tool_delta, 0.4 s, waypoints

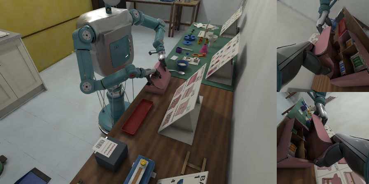R 112 658 892, 53 85 0, 69 -43 57, 31, tips 18 14 125, 15 79 125, 6 42 74. L 184 661 1039, 31 86 -42, 5 42 91, 30, tips 16 -15 124, 15 -77 125, 6 -43 74. Base. Camera 772, -2 65 76, 100 2 0

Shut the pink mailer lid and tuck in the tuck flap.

R503497502519515491469t501527494i503477495m500500497 L501502500483514507477t499487498i501510499m501501498 B500500500
